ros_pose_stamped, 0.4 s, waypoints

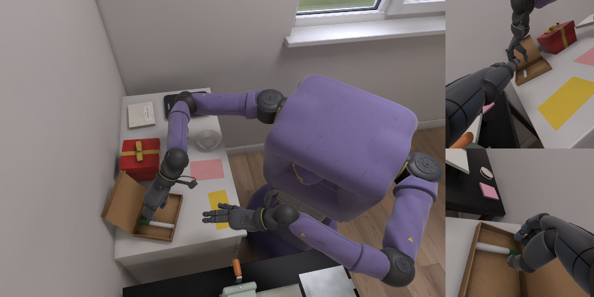R 618 -384 883, 10 -12 -99, 99 -5 10, 30, tips 17 19 105, 26 65 106, 7 65 106. L 515 -161 897, 0 -33 -94, -58 77 -27, 26, tips 51 -88 63, 26 -130 85, 7 -130 85. Camera 834 -4 1721, -52 -33 -79, -56 83 3
right_pose: {position: {x: 0.6179, y: -0.3845, z: 0.8830}, orientation: {x: 0.724, y: 0.685, z: -0.006, w: 0.078}}
right_gripper: {position: 0.0301}
right_thumb: {thumb_x: 0.0170, thumb_y: 0.0188, thumb_z: 0.1053}
right_index: {index_x: 0.0263, index_y: 0.0645, index_z: 0.1061}
right_middle: {middle_x: 0.0072, middle_y: 0.0645, middle_z: 0.1061}
left_pose: {position: {x: 0.5154, y: -0.1609, z: 0.8967}, orientation: {x: 0.299, y: -0.939, z: 0.161, w: 0.049}}
left_gripper: {position: 0.0263}
left_thumb: {thumb_x: 0.0513, thumb_y: -0.0879, thumb_z: 0.0632}
left_index: {index_x: 0.0263, index_y: -0.1298, index_z: 0.0846}
left_middle: {middle_x: 0.0072, middle_y: -0.1298, middle_z: 0.0846}

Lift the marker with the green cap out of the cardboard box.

right_pose: {position: {x: 0.6310, y: -0.3718, z: 0.8630}, orientation: {x: 0.613, y: 0.786, z: -0.027, w: 0.071}}
right_gripper: {position: 0.0349}
right_thumb: {thumb_x: 0.0170, thumb_y: 0.0150, thumb_z: 0.1056}
right_index: {index_x: 0.0263, index_y: 0.0655, index_z: 0.1065}
right_middle: {middle_x: 0.0072, middle_y: 0.0655, middle_z: 0.1065}
left_pose: {position: {x: 0.5154, y: -0.1608, z: 0.8971}, orientation: {x: 0.299, y: -0.939, z: 0.162, w: 0.049}}
left_gripper: {position: 0.0259}
left_index: {index_x: 0.0263, index_y: -0.1296, index_z: 0.0847}
left_middle: {middle_x: 0.0072, middle_y: -0.1295, middle_z: 0.0851}
